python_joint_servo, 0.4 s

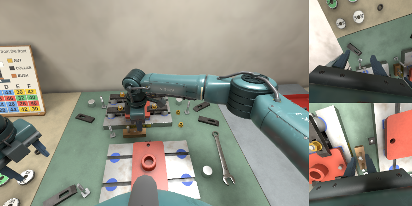R joints 79 4 -94 69 -99 81 -24, 492 34 928, 0 0 -100, -100 -1 0, 28. L joints 92 83 -98 135 -95 85 -68, 309 311 1012, 1 0 -100, 87 -50 1, 61. Torso joints 473. Base. Camera 112 -4 1406, 72 -4 -69, -5 -100 0
right.servo_j([1.373, 0.064, -1.648, 1.202, -1.728, 1.415, -0.424])
right.gripper.move(0.028)
left.servo_j([1.597, 1.451, -1.714, 2.352, -1.655, 1.479, -1.184])
left.gripper.move(0.061)
torso.move(0.473)
base.move(0.000, 0.000, 0.000)

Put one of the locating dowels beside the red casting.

right.servo_j([1.356, 0.060, -1.658, 1.189, -1.738, 1.398, -0.429])
